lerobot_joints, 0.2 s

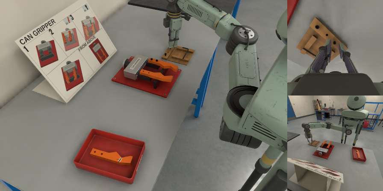R joints 71 101 -83 63 96 -101 -63, 723 -394 48, 0 0 -100, 84 -55 0, 22. Torso joints 591. Base. Camera 185 507 712, 44 -55 -71, -79 -62 -2
{"j1.pos": 70.7, "j2.pos": 100.6, "j3.pos": -82.8, "j4.pos": 63.3, "j5.pos": 96.3, "j6.pos": -100.9, "j7.pos": -62.9, "grip.pos": 19, "t1.pos": 590.9, "forward.pos": 0.0, "left.pos": 0.0, "turn_left.pos": 0.0}

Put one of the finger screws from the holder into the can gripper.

{"j1.pos": 71.2, "j2.pos": 99.6, "j3.pos": -82.9, "j4.pos": 64.7, "j5.pos": 95.7, "j6.pos": -100.2, "j7.pos": -62.4, "grip.pos": 15, "t1.pos": 590.9, "forward.pos": 0.0, "left.pos": 0.0, "turn_left.pos": 0.0}
